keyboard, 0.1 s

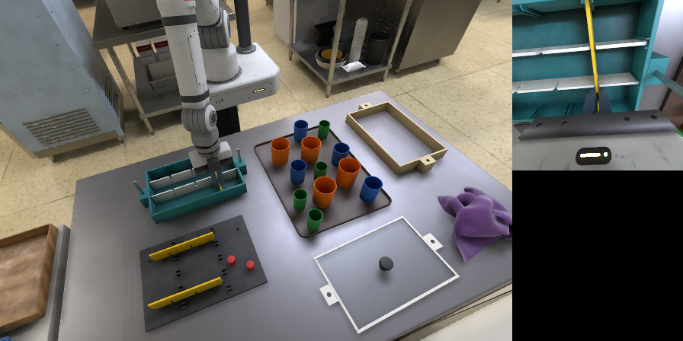R -159 616 484, 4 99 -13, 93 1 36, 5. Base. Camera 649, -5 76 65, 100 7 0

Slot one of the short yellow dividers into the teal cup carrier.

> z13
